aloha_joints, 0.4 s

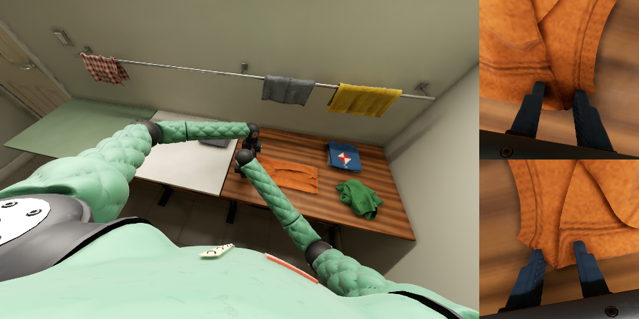R joints 17 6 -48 100 9 -106 49, 596 93 17, 11 -7 -99, 0 -100 7, 31. L joints 58 32 -87 88 70 -74 -123, 741 91 17, -10 -8 -99, -1 100 -7, 31. Torso joints 857. Base. Camera 135 20 826, 57 14 -81, 24 -97 0
[1.016, 0.556, -1.527, 1.530, 1.224, -1.297, -2.146, 0.28, 0.299, 0.102, -0.844, 1.751, 0.164, -1.846, 0.861, 0.29, 0.857, 0.000, 0.000, 0.000]

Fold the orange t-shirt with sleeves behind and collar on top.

[1.013, 0.549, -1.531, 1.520, 1.221, -1.299, -2.146, 0.23, 0.299, 0.102, -0.844, 1.742, 0.163, -1.838, 0.859, 0.24, 0.856, 0.000, 0.000, 0.000]
